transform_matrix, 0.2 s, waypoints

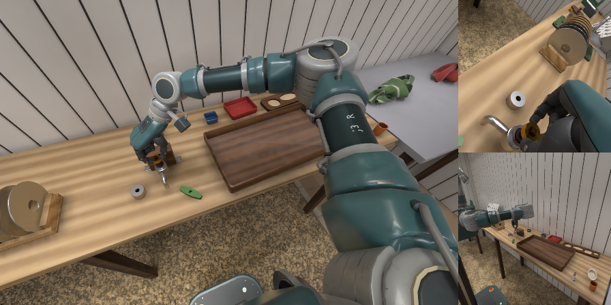R 508 55 123, 1 0 -100, -15 99 0, 11, tips 15 29 124, 15 65 125, 7 44 63, -10 41 57, -22 41 51. Base. Head -21 52. Camera 124 -29 574, 57 -22 -79, -36 -93 0
matrix: -0.989 -0.149 0.008 0.508 -0.149 0.989 -0.003 0.055 -0.008 -0.004 -1.000 0.123; gripper: 0.011; thumb: 0.015 0.029 0.124; index: 0.015 0.065 0.125; middle: 0.007 0.044 0.063; ring: -0.010 0.041 0.057; little: -0.022 0.041 0.051
base: 0.000 0.000 0.000
head: -0.367 0.909

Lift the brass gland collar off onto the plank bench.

matrix: -0.989 -0.149 0.008 0.509 -0.149 0.989 -0.003 0.055 -0.008 -0.004 -1.000 0.146; gripper: 0.000; thumb: 0.015 0.037 0.123; index: 0.016 0.057 0.123; middle: 0.007 0.045 0.063; ring: -0.010 0.043 0.056; little: -0.021 0.041 0.051
